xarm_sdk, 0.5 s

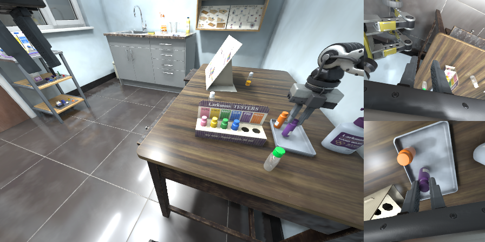R 555 -320 86, 0 -1 -100, -24 -97 1, 18. L 317 297 313, -3 -26 -97, 100 -2 -2, 26. Base. Camera 125 15 375, 77 14 -63, 18 -98 0
right.set_servo_cartesian([555.0, -320.2, 86.2, 179.7, -0.1, -14.2])
right.set_gripper_position(139)
left.set_servo_cartesian([316.5, 297.3, 313.0, -178.6, 14.9, 89.3])
left.set_gripper_position(200)
base.move(0.0, 0.0, 0.0)

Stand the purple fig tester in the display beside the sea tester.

right.set_servo_cartesian([543.9, -300.7, 168.1, 180.1, 0.0, -12.2])
right.set_gripper_position(93)
left.set_servo_cartesian([316.4, 297.4, 313.1, -178.6, 14.9, 89.3])
base.move(-0.2, 0.0, 0.0)
